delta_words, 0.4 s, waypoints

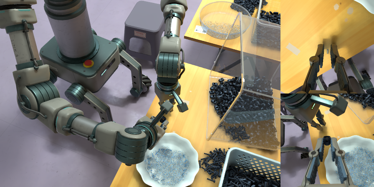R 39 710 409, 35 67 66, 77 19 -61, 14. L 69 813 523, 3 100 -4, -91 1 -41, 14. Camera 841, -2 81 59, 100 3 0

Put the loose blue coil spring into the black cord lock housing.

R close 14 L left 1 down 16 tipaway 0
